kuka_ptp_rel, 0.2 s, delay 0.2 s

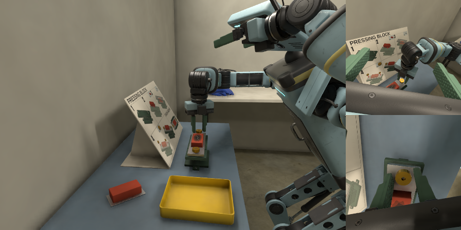R joints 121 2 -81 83 -93 98 146, 489 61 895, 0 0 -100, -91 -41 0, 34. L joints 49 91 39 136 -66 52 18, 369 243 1233, 71 -66 -25, -69 -72 -3, 110. Torso joints 331. Base. Camera 387 916 1229, 23 -93 -30, -97 -23 -3

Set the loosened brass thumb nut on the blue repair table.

R: PTP_REL {A1 0.18, A2 -0.01, A3 -0.22, A4 -0.07, A5 0.28, A6 -0.06, A7 -22.29}
R: GRIP(10.2)
L: PTP_REL {A1 0.03, A2 0.05, A3 0.02, A4 0.03, A5 0.01, A6 -0.02, A7 0.06}
